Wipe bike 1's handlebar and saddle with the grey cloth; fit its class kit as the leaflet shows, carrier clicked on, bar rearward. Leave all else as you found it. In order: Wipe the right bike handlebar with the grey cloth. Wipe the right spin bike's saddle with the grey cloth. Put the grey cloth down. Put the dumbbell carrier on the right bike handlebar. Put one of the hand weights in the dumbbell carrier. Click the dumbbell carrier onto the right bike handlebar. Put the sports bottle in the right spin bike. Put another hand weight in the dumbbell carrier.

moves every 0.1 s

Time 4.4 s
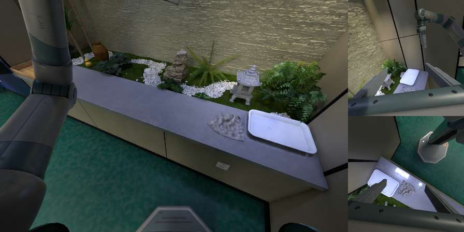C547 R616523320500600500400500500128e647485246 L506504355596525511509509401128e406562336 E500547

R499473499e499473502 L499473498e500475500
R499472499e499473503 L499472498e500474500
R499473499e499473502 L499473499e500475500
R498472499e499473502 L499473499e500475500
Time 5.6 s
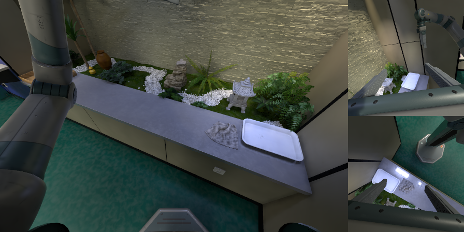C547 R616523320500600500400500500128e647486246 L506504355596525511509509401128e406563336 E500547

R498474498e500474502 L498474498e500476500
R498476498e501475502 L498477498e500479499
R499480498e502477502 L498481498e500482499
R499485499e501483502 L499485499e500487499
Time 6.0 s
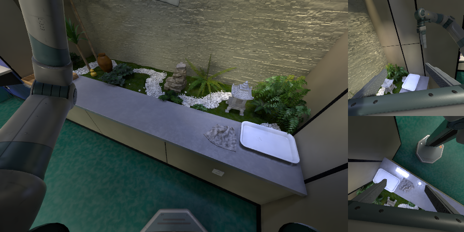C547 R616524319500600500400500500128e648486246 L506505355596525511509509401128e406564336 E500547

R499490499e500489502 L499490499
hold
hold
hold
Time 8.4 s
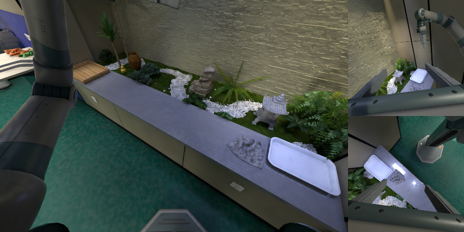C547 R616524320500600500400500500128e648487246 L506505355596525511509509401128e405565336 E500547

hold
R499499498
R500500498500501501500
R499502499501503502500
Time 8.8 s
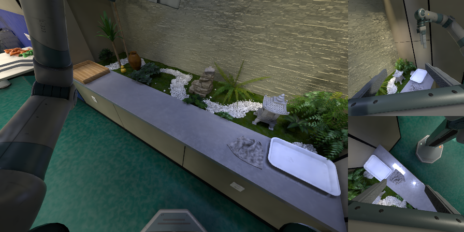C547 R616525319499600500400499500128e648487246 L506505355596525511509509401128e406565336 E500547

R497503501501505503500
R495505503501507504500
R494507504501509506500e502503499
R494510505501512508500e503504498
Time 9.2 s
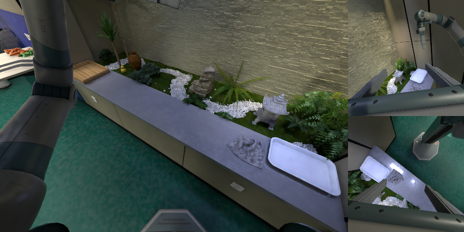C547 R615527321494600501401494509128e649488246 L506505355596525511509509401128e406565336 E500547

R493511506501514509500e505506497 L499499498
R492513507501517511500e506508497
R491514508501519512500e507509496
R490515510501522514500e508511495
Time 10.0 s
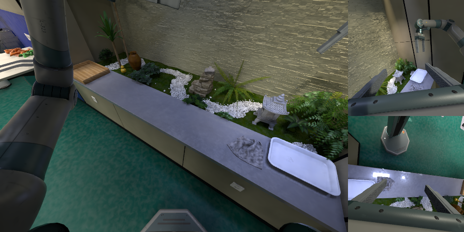C547 R609538329464593511425464556128e654495242 L506506355596525511509509401128e405565336 E500547

R488516519494533523500e511518495
R488515521493535525500e511519495
R489515523491537527500e512521495
R491514524488538529500e512523495
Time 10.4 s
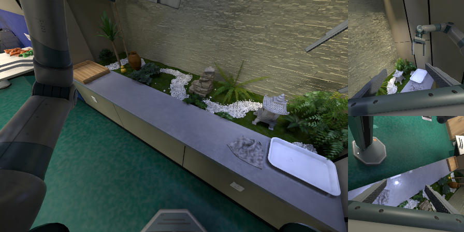C547 R606543336445581522466455583128e658501239 L506506355596525511509509401128e405565336 E500547

R494514526486539530500e512524496
R496514529484540532500e512525496
R499514531482541534500
R503516532479541536500
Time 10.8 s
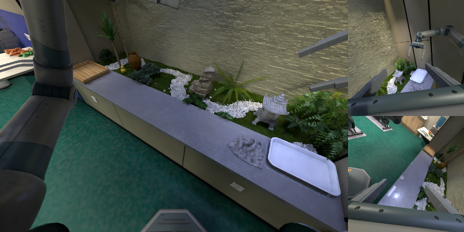C547 R605548347431563537523471593128e662510237 L506506355596525511509509401128e405565336 E500547

R507517533477541538500e511528498
R511520533475541540500e511531499
R514524533474541541500e511532499
R518528533472541543500e510532500
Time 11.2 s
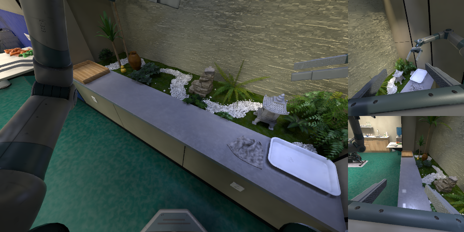C547 R608554357428545553563511577128e666519236 L506505355596525511509509401128e405565336 E500547

R522533532471541544500e509532501
R525539530470540545500e508531503
R527545528470539545500e508533502
R529552524469539546500e507533504
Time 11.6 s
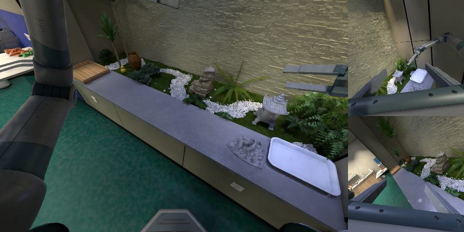C547 R618569369439531573565573523128e668529236 L506505355596525511509509401128e405565336 E500547

R529558521469539546500e506533505
R529564515469538546500e505531505
R527570510470538545500e504530507
R525575504470538544500e503528509
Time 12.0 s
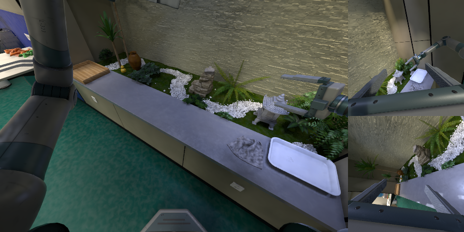C547 R627591375458532585516595472128e670540238 L506505355596525511509509401128e405565336 E500547

R523579498471538542500e502527508
R520582491471538540500e502528510
R517584484472539539500
R515587478472540538500
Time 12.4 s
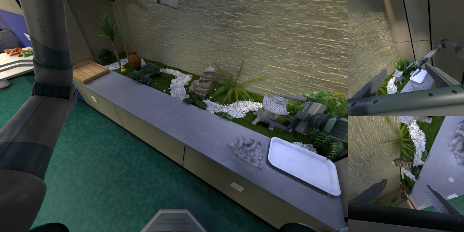C547 R634618373478545586456574449128e671549241 L506506355596525511509509401128e405565336 E500547

R512583475474539534500
R509578475477538531500
R508572476479537528500
R506565479481537525500e497530518
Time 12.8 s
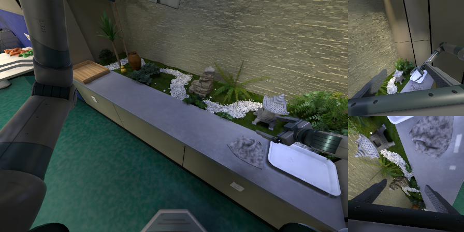C547 R638644366494562578415538463128e671558244 L506506355596525511509509401128e405565336 E500547

R505558482483536522500e496528520
R503551485485534519500e495525523
R501546486486533517500e494525524
R499542487488531514500e493524525
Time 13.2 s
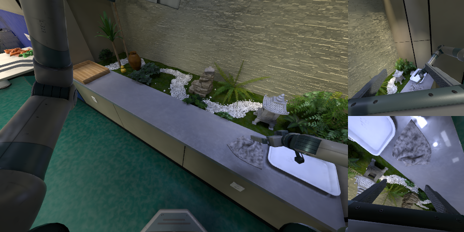C547 R639662361507575565401512496128e669566251 L506506355596525511509509401128e405565336 E500547

R498537488489529512500e493521524
R498532488490527510500e492520524
R497527488491525508500e492517523
R496524488492522506500e493515520
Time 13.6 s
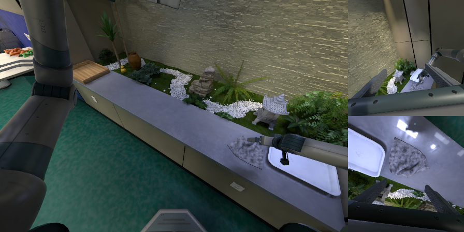C547 R639672358515583554403502523128e667573258 L506506355596525511509509401128e405565336 E500547

R496520490493520505500e493513520
R496517490494517504500e493511518
R496513491495515503500e494509516
R496510492496512502500e494508514
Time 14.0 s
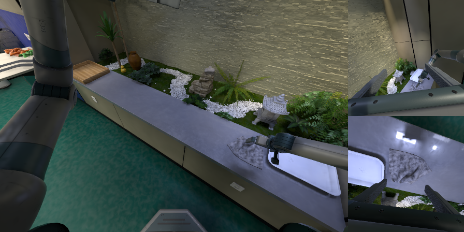C547 R638679354521588543411500545128e665576264 L506505354596525511509509401128e405565336 E500547

R497508493496510502500e495507512
R498505494497508501500e496505509
R498503496
R498501497499503500500
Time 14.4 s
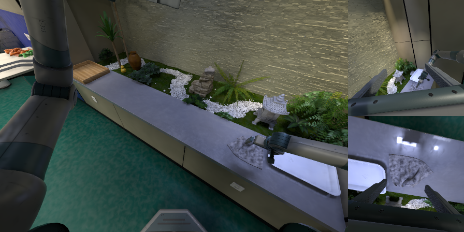C547 R637681353524589539415500552128e664578266 L506506354596525511509509401128e405565336 E500547

hold
hold
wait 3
R499497499
hold
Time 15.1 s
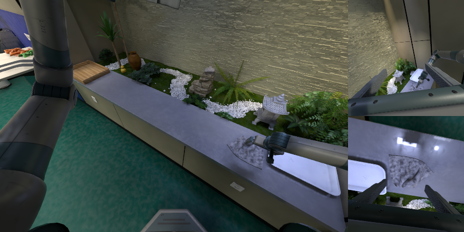C547 R637681352524589538415500553128e663578267 L506506354596525511509509401128e405565336 E500547

hold
hold
hold
R503516510
R507534521500499500500
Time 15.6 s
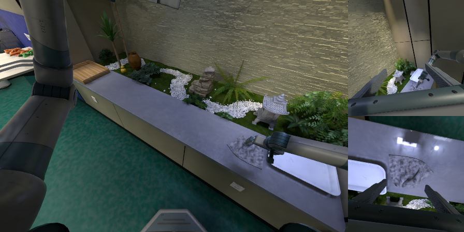C547 R638682353524589538415500553128e663579267 L506506354596525511509509401128e405565336 E500547

R510548530
R511551532500498500500
R511550531e477531529
R511549528e475531529
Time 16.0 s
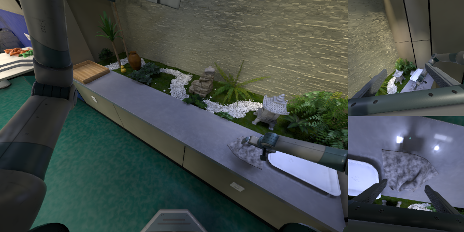C547 R641699363523590538414500552128e657589275 L506506355596525511509509401128e405565336 E500547

R511546525e474530527
R510543521e474529523
R509536516e476525519
R507528512e480521515
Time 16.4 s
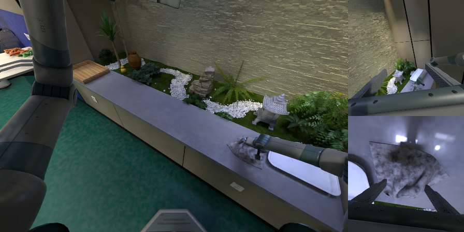C547 R645714371523590538414500551128e649598283 L506505354596525511509509401128e405565336 E500547

R505520509501500499500e484516512
R503515506
R502509504
hold
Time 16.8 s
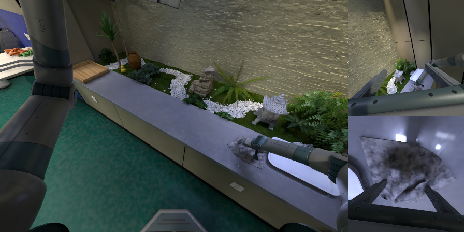C547 R647720374523589539414500551128e645602286 L506505354596525511509509401128e405565336 E500547

hold
hold
hold
R500502499500500500490
R500502499500500500490
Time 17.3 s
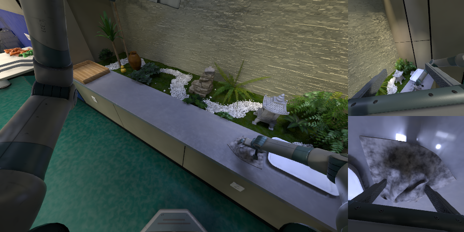C547 R647720375523589539414500551128e645602287 L506505355596525511509509401128e406565336 E500547

R500502499500500500490
R500502499500500500490
R499502499500500500490
R499502499500500500490
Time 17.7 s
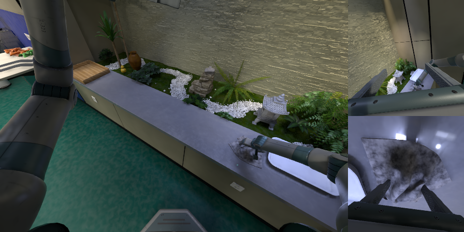C547 R647720375523589539414500551104e645602287 L506505354596525511509509401128e406565336 E500547

hold
R499502499500500500497
hold
hold
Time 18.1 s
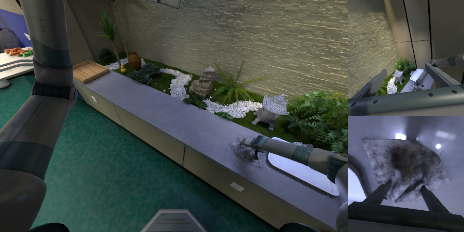C547 R647720375523589539414500551095e645602287 L506505354596525511509509401128e406565336 E500547

R499502498499500500490
R499502498499500500490
R499502498499500500490
R499502498500500500490
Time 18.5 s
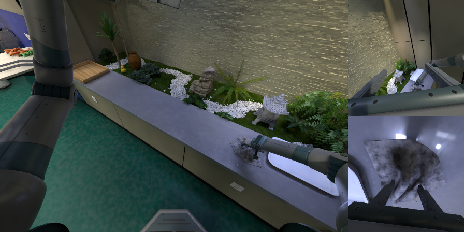C547 R647720375523589539414500551075e645602287 L506505354596525511509509401128e406565336 E500547

R499502498500500500490
R499502498500500500490
R499502498500500500490
R499502498499500500490
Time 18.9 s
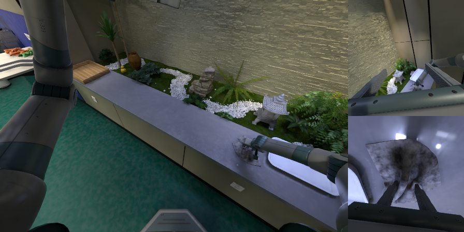C547 R647720375523589539414500551056e645602287 L506505354596525511509509401128e406565336 E500547

R499502498499500500496
hold
R499502498500500500497
hold
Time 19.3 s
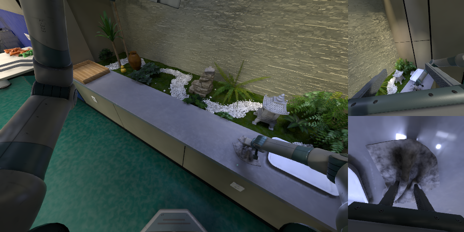C547 R647720375523589539414500551049e645602287 L506505354596525511509509401128e406565336 E500547

R500502498500500500490
R499502498500500500490
R499502498499500500490
R499502498499500500490
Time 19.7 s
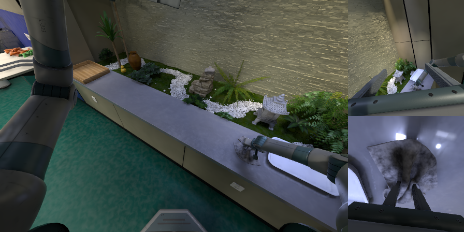C547 R647720375523589539414500551029e645602287 L506505354596525511509509401128e406565336 E500547

R499502499499500500490
R499502499500500500490
R500502498500500500490
R500502498500500500490
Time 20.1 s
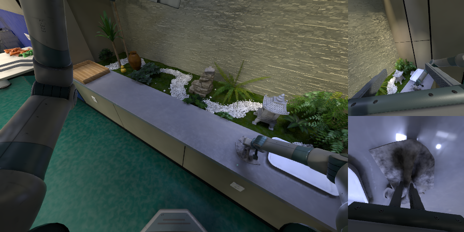C547 R647720375523589539414500551015e645602287 L506505354596525511509509401128e406565336 E500547

R500502498500500500493
R500502498500500500493
R499502498500500500493
R499502499499500500493
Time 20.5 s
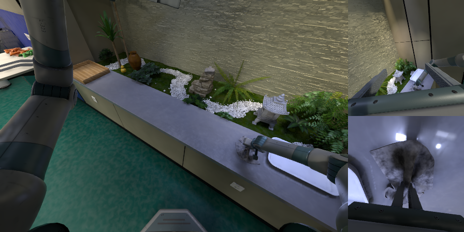C547 R647720375524589539414500551013e645602286 L506505354596525511509509401128e406565336 E500547

R499502499499500500494
hold
hold
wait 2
R499487498
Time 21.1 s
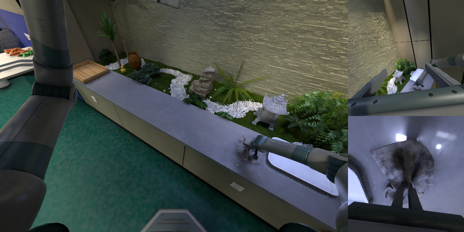C547 R647720375524589539414500552013e645602287 L506505354596525511509509401128e406565336 E500547

R499473498
R498460498
R494456496
R485456492e516475492
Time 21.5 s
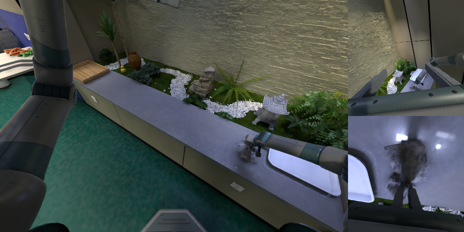C547 R646708374524589539414500552013e649596284 L506505354596525511509509401128e405564336 E500547

R475458488
R463462482
R454465478
R448467475
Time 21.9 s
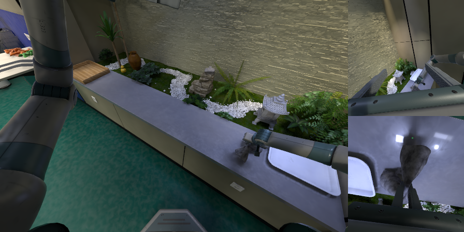C547 R636697369524589539414500551013e654590280 L506506354596525511509509401128e405565336 E500547

R446469474 L496501498501501501500
R445473473e500498502 L482508496506504507500
R443476473500499500500e497501506 L465516494512508514500
R441481473501494500500e496504506 L452521493516511518500
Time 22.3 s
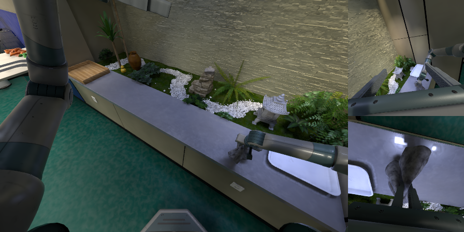C547 R615687359523589539414500551013e655589280 L499509354594533508502518402128e403564335 E500547

R439485472501489500500e495507505 L446524492517512520500
R439490472501485500500e493510506 L445525492518512521500
R438494472501483500500 L445525492518512522500e470478486
R437498472501482500500 L446525492518513523500e462474480
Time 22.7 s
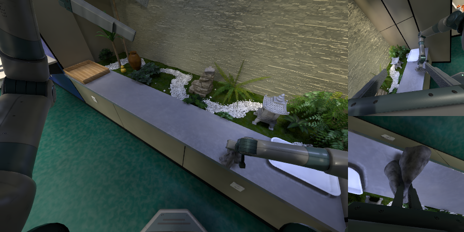C547 R595684350517588543407500536013e653592282 L482517352585553505482536408128e394558331 E500547

R436499472502482500500 L445525493518513523500
R435500471502481501500 L444524493518513522500
R435501471502481501500 L444525494518512522500e454470466
R436501471502481500500 L444524495518512522500e449466459
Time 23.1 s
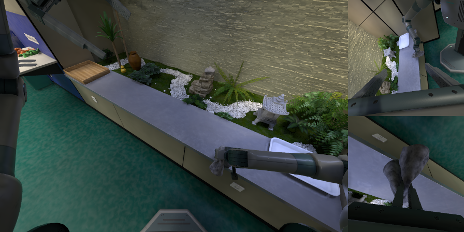C547 R574685341507588548401499516013e648599284 L464526350569572507459547422128e381551323 E500547

R436500471502482500500 L443523495518512522500e450466455
R436499470502482500500e472525517 L443522495518512522500e459474459
R436500471501482500500e469525518 L443523496518512522500e464479460
R437501471501481500500e466525518 L444523496518512522500e466482459
